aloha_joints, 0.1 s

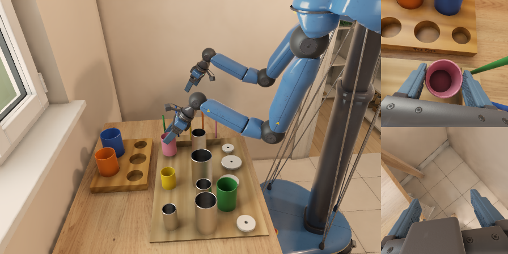R joints 0 21 93 0 -85 8, 660 -215 884, 49 0 -87, -12 -99 -6, 94. L joints 0 6 107 -11 -76 -163, 593 256 867, 60 19 -78, 30 -95 0, 65. Torso joints 644. Base. Camera 95 1162 1587, 33 -77 -55, -93 -36 -5
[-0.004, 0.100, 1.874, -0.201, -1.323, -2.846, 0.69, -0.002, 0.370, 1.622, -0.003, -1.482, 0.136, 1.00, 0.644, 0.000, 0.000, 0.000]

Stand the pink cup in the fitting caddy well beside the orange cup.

[0.048, 0.142, 1.890, -0.207, -1.383, -2.845, 0.59, -0.002, 0.370, 1.621, -0.004, -1.481, 0.136, 1.00, 0.644, 0.000, 0.000, 0.000]
